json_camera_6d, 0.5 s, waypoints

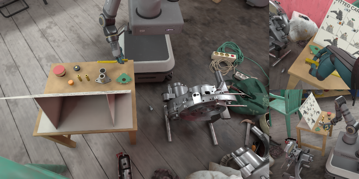R -59 -151 827, 37 51 78, -7 85 -53, 0, tips 12 30 90, 16 46 92, 6 38 52. Base. Camera 1099, -1 -48 -88
{"arm": {"position": [-0.059, -0.151, 0.827], "rotation": [0.928, -0.140, -0.346, -0.069, 0.848, -0.526], "gripper": 0.000, "thumb": [0.012, 0.030, 0.090], "index": [0.016, 0.046, 0.092], "middle": [0.006, 0.038, 0.052]}, "base": [0.000, 0.000, 0.000]}

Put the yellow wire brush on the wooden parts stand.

{"arm": {"position": [-0.059, -0.140, 0.848], "rotation": [0.929, -0.137, -0.345, -0.071, 0.848, -0.526], "gripper": 0.000, "thumb": [0.017, 0.052, 0.073], "index": [0.021, 0.025, 0.072], "middle": [0.006, 0.038, 0.052]}, "base": [0.000, 0.000, 0.000]}
